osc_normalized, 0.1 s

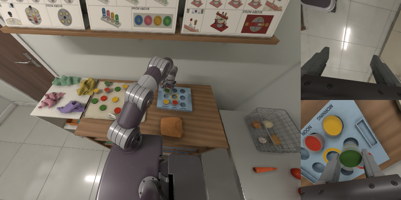R -161 -641 113, 0 0 -100, 86 -51 0, 49. L 321 432 192, 0 0 -100, 0 100 0, 94. Base. Head -86 57. Camera -56 -71 838, 4 -54 -84, -100 -7 0

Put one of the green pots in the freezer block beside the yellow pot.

[-0.003, -0.004, -0.063, 0.000, 0.000, 0.000, 0.11, 0.000, 0.000, 0.000, 0.000, 0.000, 0.000, -1.00, 0.000, 0.000, 0.000, 0.000, 0.000]
